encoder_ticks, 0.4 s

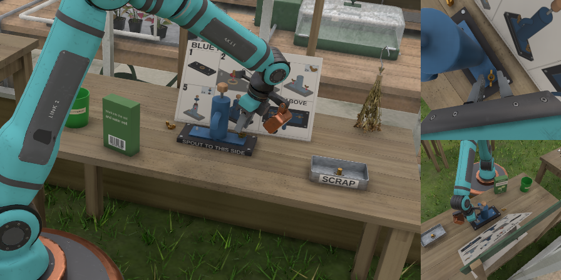R joints 52 20 103 19 65 57, 550 -515 700, 15 27 -95, 88 -47 1, 28. Camera -863 -533 1437, 87 7 -49, 12 -99 8
2636,2279,3223,2260,2783,2698,28

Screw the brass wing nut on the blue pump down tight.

2636,2273,3228,2254,2784,2702,0
